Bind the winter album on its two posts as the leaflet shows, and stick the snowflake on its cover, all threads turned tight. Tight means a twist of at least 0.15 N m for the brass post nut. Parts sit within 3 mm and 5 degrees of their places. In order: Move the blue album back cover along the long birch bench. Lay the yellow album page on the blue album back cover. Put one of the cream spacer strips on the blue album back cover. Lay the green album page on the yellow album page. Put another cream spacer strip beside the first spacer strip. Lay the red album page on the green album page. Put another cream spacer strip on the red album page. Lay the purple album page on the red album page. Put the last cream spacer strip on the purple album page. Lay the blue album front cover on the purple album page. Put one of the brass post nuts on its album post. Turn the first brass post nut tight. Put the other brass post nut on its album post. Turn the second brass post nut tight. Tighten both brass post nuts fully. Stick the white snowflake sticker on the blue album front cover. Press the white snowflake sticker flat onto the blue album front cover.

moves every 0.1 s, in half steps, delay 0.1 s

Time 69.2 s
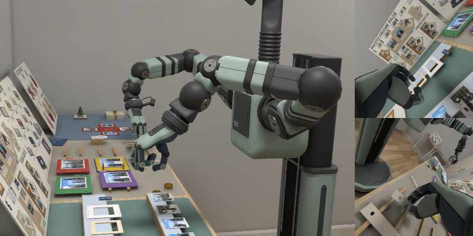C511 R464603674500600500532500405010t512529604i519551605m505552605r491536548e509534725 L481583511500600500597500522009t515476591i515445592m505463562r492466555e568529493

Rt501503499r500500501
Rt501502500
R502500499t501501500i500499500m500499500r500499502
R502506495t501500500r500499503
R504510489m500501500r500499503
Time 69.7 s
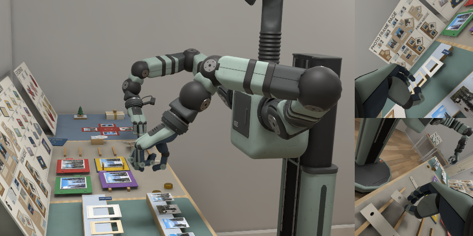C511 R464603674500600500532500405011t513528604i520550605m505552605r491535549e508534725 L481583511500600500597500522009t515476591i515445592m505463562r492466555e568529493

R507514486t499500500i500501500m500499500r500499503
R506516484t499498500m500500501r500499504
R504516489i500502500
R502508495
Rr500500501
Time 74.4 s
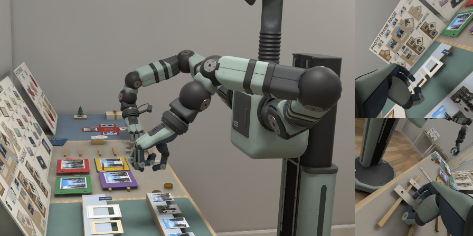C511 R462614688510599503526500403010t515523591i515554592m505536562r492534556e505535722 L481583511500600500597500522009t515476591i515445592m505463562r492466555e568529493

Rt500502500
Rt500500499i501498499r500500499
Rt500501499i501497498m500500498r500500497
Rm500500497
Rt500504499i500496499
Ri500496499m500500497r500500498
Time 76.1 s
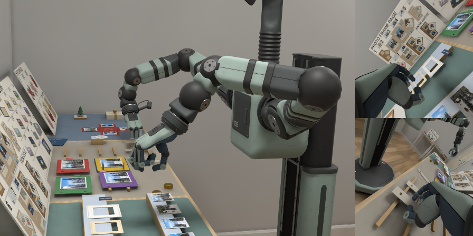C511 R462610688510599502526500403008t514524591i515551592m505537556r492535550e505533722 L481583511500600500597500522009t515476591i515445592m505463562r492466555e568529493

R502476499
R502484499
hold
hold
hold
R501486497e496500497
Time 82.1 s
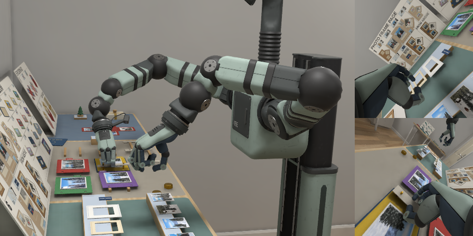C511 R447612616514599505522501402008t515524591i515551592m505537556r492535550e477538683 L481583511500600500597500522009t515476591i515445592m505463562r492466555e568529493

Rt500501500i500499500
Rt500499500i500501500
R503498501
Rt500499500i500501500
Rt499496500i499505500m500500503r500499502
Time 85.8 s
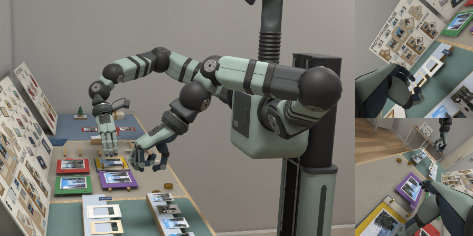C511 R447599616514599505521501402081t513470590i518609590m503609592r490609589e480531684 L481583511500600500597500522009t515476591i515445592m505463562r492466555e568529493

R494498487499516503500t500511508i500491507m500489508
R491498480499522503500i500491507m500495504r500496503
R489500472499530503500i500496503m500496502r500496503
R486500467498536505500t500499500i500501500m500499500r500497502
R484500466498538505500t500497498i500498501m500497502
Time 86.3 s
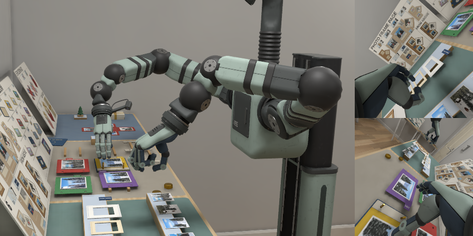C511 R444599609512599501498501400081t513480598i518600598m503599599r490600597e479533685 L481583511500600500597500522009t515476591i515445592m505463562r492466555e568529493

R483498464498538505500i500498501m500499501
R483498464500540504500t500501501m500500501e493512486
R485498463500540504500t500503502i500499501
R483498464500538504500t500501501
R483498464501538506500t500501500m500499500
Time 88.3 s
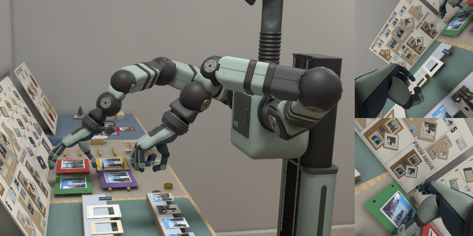C511 R425601572499600503402499478081t513481598i518598599m503599600r490599597e484537632 L481583510500600500597500522009t515476591i515445592m505463562r492466555e568528493

hold
R504502503
hold
hold
R503514505
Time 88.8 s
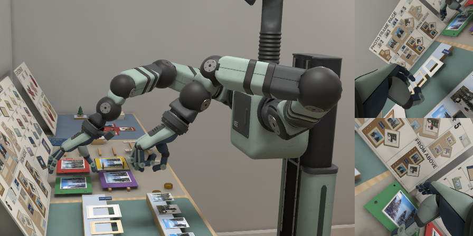C511 R425603572498600502402499478081t513481598i518598599m503599600r490599597e483538632 L481583510500600500597500522009t515476591i515445592m505463562r492466555e568529493

R503528507
R504538509
R503540507
R503538507
R502528504
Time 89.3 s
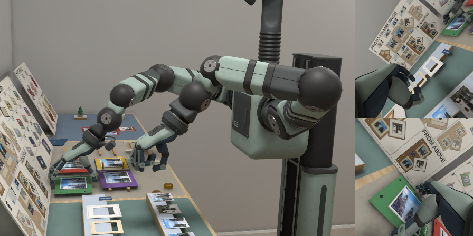C511 R425612573499600502402499478081t513481598i518598599m503599600r490599597e482543633 L481583510500600500597500522009t515476591i515445592m505463562r492466555e568529493

R502516504
hold
hold
Rt500501501i500498501m500498501r500498501
Rt500504502i500495503m500494503r500495503
Ri500495503
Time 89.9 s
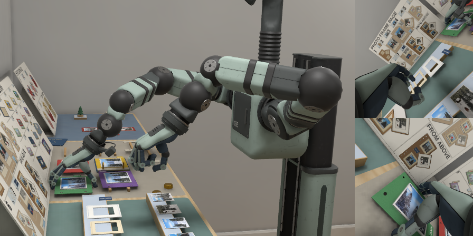C511 R425614573499600502402499478081t513481599i518597600m503598601r490598597e481544633 L481583510500600500597500522009t515476591i515445592m505463562r492466555e568529493

Rt500504502i500495503m500494503r500496503
Rt500501500i500497501m500499500r500495503
Rt500507502i500494502m500498500r500495502
Rt500514504i500491503m500496500r500497501
Rt500516505i500490503m500495501r500497501
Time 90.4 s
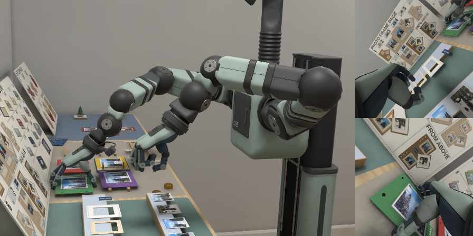C511 R425614573498600502402499478081t513483600i518593602m503596602r490592601e481544633 L481583510500600500597500522009t515476591i515445592m505463562r492466555e568529493

Ri500488504m500494502
Rt499515504r500496501
hold
R503500501502500499500
R504496503
R502492504
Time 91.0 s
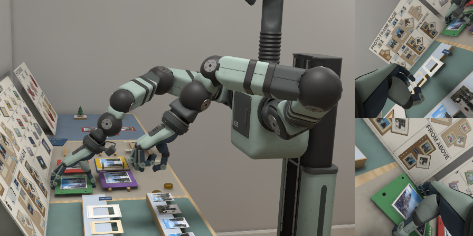C511 R425614573498600503402499478081t513485601i518594602m503593603r489593601e482543633 L481583511500600500597500522009t515476591i515445592m505463562r492466555e568529493

R502488504
R502486504
R503486501
R501490502
hold
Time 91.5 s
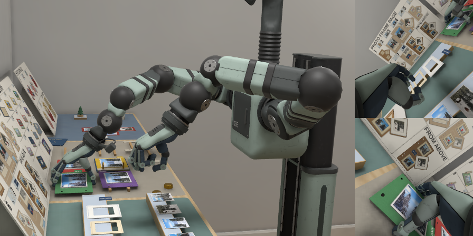C511 R425611573499600503402499478081t513485601i518594602m503593603r489593601e482542633 L481583511500600500597500522009t515476591i515445592m505463562r492466555e568529493

hold
hold
R504484503
R504470505
R509460523
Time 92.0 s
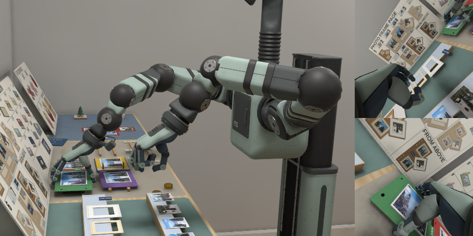C511 R425608573498600503402499478081t513485601i518594602m503593603r489593601e482540633 L481583510500600500597500522009t515476591i515445592m505463562r492466555e568529493

R514460544
R520474575497500499500e475474587
R527492598t498514503i499487504m500497500r501495502e473484610
R531502612497498499500e478490621
R531502612497498499500
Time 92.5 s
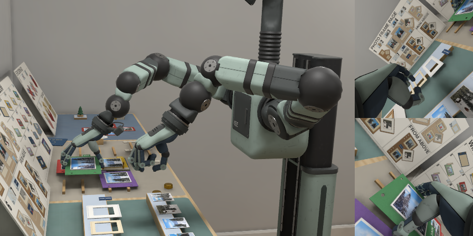C511 R431603593499600501403499478081t513485601i518594602m503593603r490593601e477534657 L481583511500600500597500522009t515476591i515445592m505463562r492466555e568529493

R532502609t498513503r501494502
R532502609497500499500
R533502611
R531502612497498499500e525510612
R530504601e529516603
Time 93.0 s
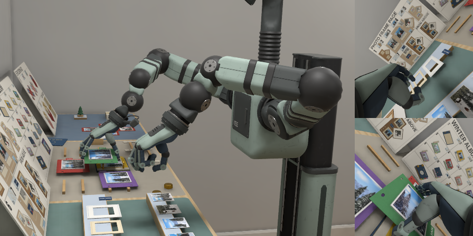C511 R439604621499600499403498477081t513485601i517594602m503593603r490593601e480533687 L481583510500600500597500522009t515476591i515445592m505463562r492466555e568529493

R526502587e532514585
R519500564e527510562
R512500543499500498500m501497501r500493502
R506500522
hold
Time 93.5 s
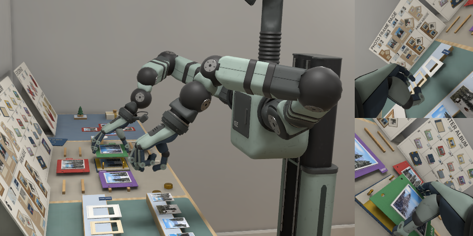C511 R443604636499600498403499476081t513485601i517594602m504593603r490593601e486536703 L481583511500600500597500522009t515476591i515445592m505463562r492466555e568529493

hold
hold
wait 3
R502498499
hold
hold
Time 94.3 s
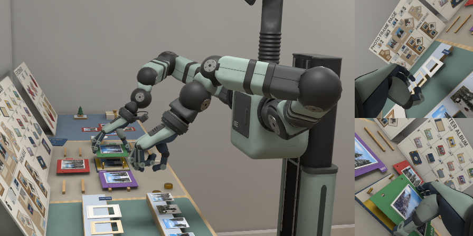C511 R443604636499600498403499476081t513485601i517593602m504593603r490593601e486535703 L481583511500600500597500522009t515476591i515445592m505463562r492466555e568529493

hold
R505502491
R506504480
R508508474
R507510477501500497500
R506510488
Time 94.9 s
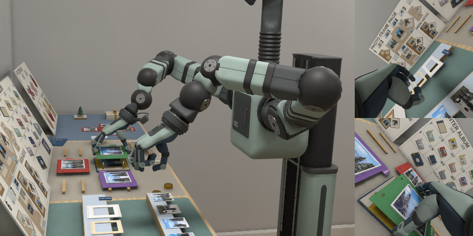C511 R444606632500600498403499476081t513485601i517593602m504593603r490593601e484535698 L481583511500600500597500522009t515476591i515445592m505463562r492466555e568529493

R504510498500500500500
R501510502t498513503i501487504m499497501
R501510502
R501508502
R503508501
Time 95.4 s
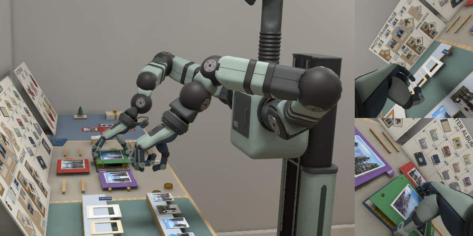C511 R444609631500600498403500476081t513485601i518593602m503593603r490593601e483536697 L481583511500600500597500522009t515476591i515445592m505463562r492466555e568529493

hold
hold
R501500502
hold
hold
R501502502
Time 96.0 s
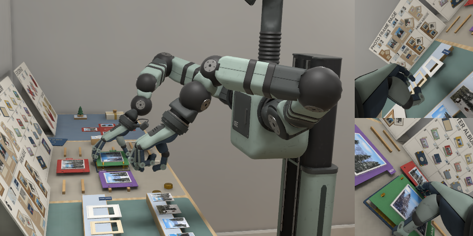C511 R444610631500600498403500476081t513485601i518593602m503593603r490593601e483537697 L481583511500600500597500522009t515476591i515445592m505463562r492466555e568529493

R503506501
R503510501
R503510501t499509502i499490503m501498500r500494502
Rt499503501i500497501m500499500r500498501
Rt500499500i500501500m500501500r500501500
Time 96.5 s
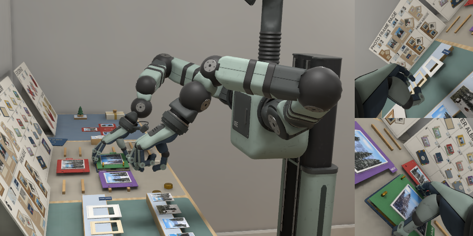C511 R444612631500600498403500476081t513485601i518594602m503593603r490593601e483538697 L481583511500600500597500522009t515476591i515445592m505463562r492466555e568529493

Rm500501500
Rt500499499i500500499m500501499r500501499
Ri500500499m500501499r500501499
Rt497498498i500505497m500503498r500503498
Rt498497498i500509495m500504498r500505497
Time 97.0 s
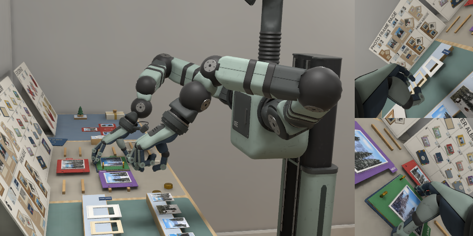C511 R444612631500600498403500476081t512482600i518594602m503595602r489595600e483538697 L481583511500600500597500522009t515476591i515445592m505463562r492466555e568529493

Rt500497499i500508495m500504498r500505496
hold
Rr500501499
hold
hold
Ri500503498
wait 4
R501498502
R501488502
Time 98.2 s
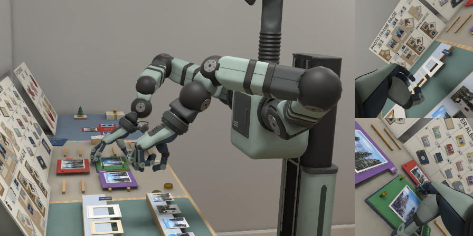C511 R444612631500600498403500476081t512479598i518598600m503599600r489600597e483538697 L481583511500600500597500522009t515476591i515445592m505463562r492466555e568529493

R501472502
R503456501
R503446501e507478501
R503450501e507482501
R501464502
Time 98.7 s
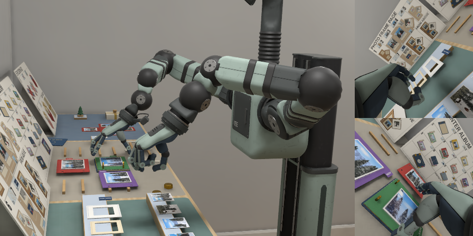C511 R444602631500600498403500476081t512479598i518598600m503599600r489600597e484533698 L481583511500600500597500522009t515476591i515445592m505463562r492466555e568529493

R501482502
hold
R503498501
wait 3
Rt500501500i500502498m500499500
Rt500503501i498499500m500483502r500493502
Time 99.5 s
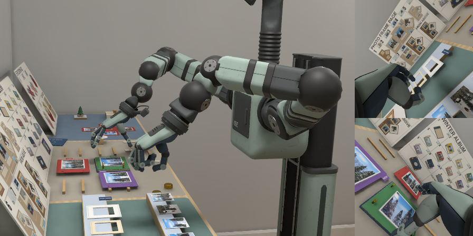C511 R444599631500600498403500476081t512480598i518598600m503599600r489600597e485531698 L481583511500600500597500522009t515476591i515445592m505463562r492466555e568529493

Rt500506503i496495502m500458494r500469502
Rt500508504i496493503m502444473r501439481
Rt501507504i497494502m502457463r502446463
Rt500505502m502480474r501469459
Ri499499500m501495489
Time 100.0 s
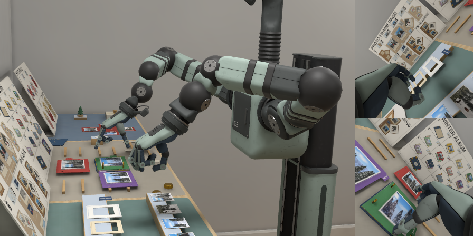C511 R444599631500600498403500476063t513488603i513589604m505538568r491535566e485531698 L481583511500600500597500522009t515476591i515445592m505463562r492466555e568529493

Rm500499494r501499493
Rm500499495r501500497
hold
Rt500503501i500495501
R503498505500496500500t500506502i500490499
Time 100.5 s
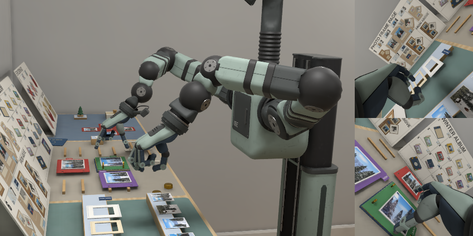C511 R444599631500600498403500476060t512490603i513588604m505536562r492534556e485531698 L481583511500600500597500522009t515476591i515445592m505463562r492466555e568529493

R504498509500490500500t500508500i500488494
R508498516498482501500t500510495i500489489
R512500525498476501500t500511489i500490489
R513500532497470499500t500511487i501491493
R515500535499464498500t500510490i501490497
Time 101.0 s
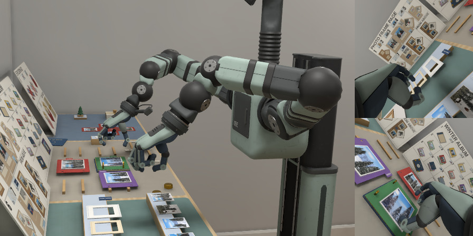C511 R446599635501600497409500460034t513506595i513568592m505536562r492534556e490535708 L481583511500600500597500522009t515476591i515445592m505463562r492466555e568529493

R515498537499460498500t501510495i500497499
R515498537497460499500t500505499i500496500
R515498535497460499500t500504500i500497500
R515500535499460498500t500503500
R516500534499462498500
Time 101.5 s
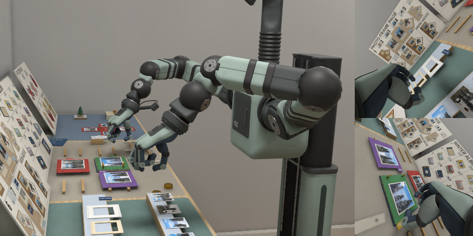C511 R450599644503600497429500430021t513516591i514561591m505536562r492534556e500541721 L481583511500600500597500522009t515476591i515445592m505463562r492466555e568529493

R517500536499462498500t501502500
R515498537499460498500t500499500i500498500
R515498535499460498500t500498500i500500501
R515498535499462498500t500500499i500501500
R516500534499462498500t501502500i500501500
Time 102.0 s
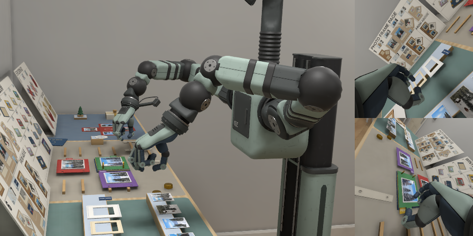C511 R453599653506600497457500410020t513516590i514560592m505536562r492534556e506544726 L481583511500600500597500522009t515476591i515445592m505463562r492466555e568529493

R516500534499460498500
R516498534499460498500t500501500
R516498534501460497500
R516500534501462497500e486498489
R516500534501462497500
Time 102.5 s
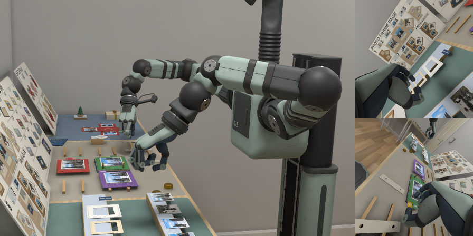C511 R457599663508600499492500400018t514518590i514561592m505536562r492534556e506544726 L481583511500600500597500522009t515476591i515445592m505463562r492466555e568529493

R516500534501460497500
R516498534501460497500
R515498532502462499500e483468477
R515506531502464499500e483468477
R513516527502470499500e483474477
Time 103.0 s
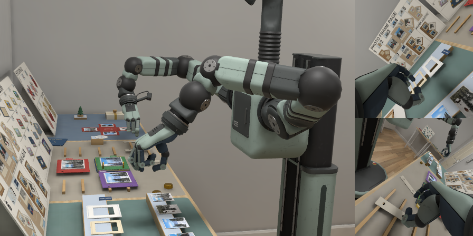C511 R461599671510600502526500404018t514518590i514561592m505536562r492534556e502538722 L481583511500600500597500522009t515476591i515445592m505463562r492466555e568529493

R509526518500480500500e487482482
R503530507500490500500e493488490
R503522501
hold
hold
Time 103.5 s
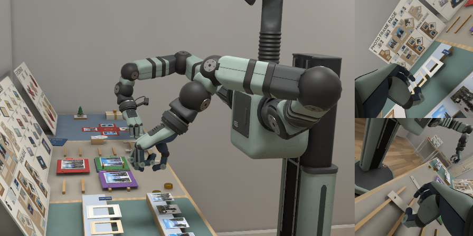C511 R462605674510599503536500407018t514518590i514561592m505536562r492534556e500536720 L481583511500600500597500522009t515476591i515445592m505463562r492466555e568529493

hold
R503510501
R503522501
R503532501
R501532502
R501528502
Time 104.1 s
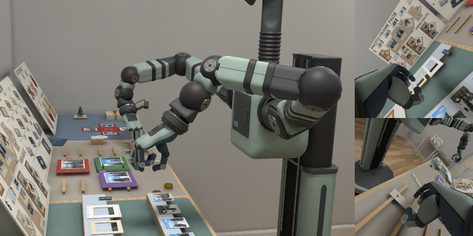C511 R462610674510599503535500407018t514518590i514561592m505536562r492534556e500538720 L481583511500600500597500522009t515476591i515445592m505463562r492466555e568529493

R502522499
hold
hold
hold
Rt500503500i500496500
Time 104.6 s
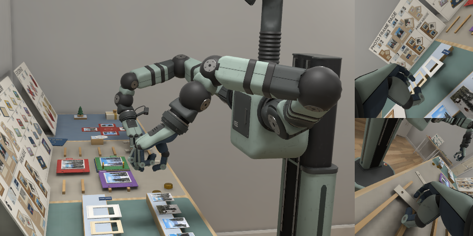C511 R462614674510599503535500406018t514518590i514561592m505536562r492534556e499539720 L481583511500600500597500522009t515476591i515445592m505463562r492466555e568529493

Rt501505500i501495500
Ri501495500
Ri501495500
Ri500495500
Rt500502500i500495500
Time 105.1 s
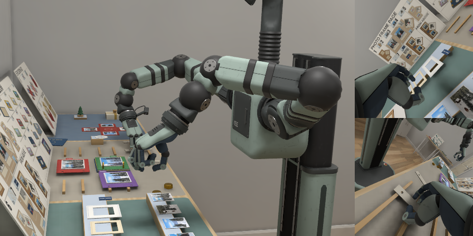C511 R462614674510599503535500406009t515523590i515554592m505536562r492534556e499539720 L481583511500600500597500522009t515476591i515445592m505463562r492466555e568529493

Rt500502500i500495500
Rt499499500i500499499
Rt500502499i501497498m500500499r500500498
Rm500500497
Rt501504499i501497499r500500497
Rt500503499i500496499m500500497
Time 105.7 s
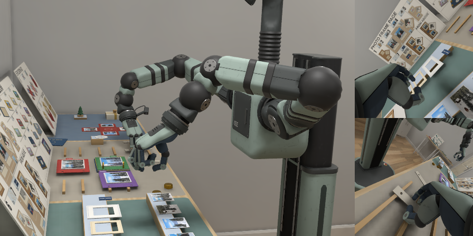C511 R462614674510599503535500406008t515524591i515552592m505536560r492534554e499539720 L481583511500600500597500522009t515476591i515445592m505463562r492466555e568529493

Rm500500497r499500498
R503502501r499500498
hold
Rm500501499r500501498
hold
R501500502
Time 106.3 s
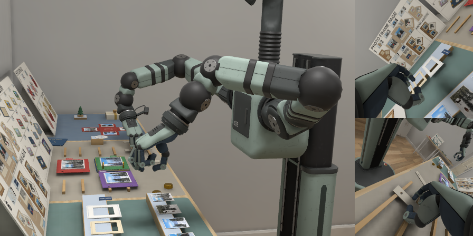C511 R462614674510599503535500406008t514524591i515552592m505537556r491535550e499539720 L481583511500600500597500522009t515476591i515445592m505463562r492466555e568529493

R501496502502502499500
R500490500
R502484499
R502480499
R503478501
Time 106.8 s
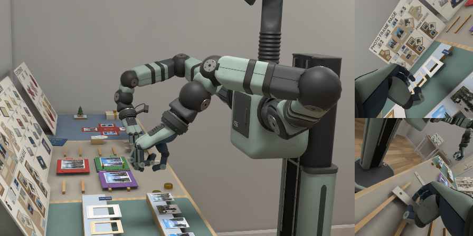C511 R462611674510599504535500406008t515524591i515552592m505537556r491535550e500538720 L481583511500600500597500522009t515476591i515445592m505463562r492466555e568529493

R502476499
R502476499
R502482499
R503490501
hold
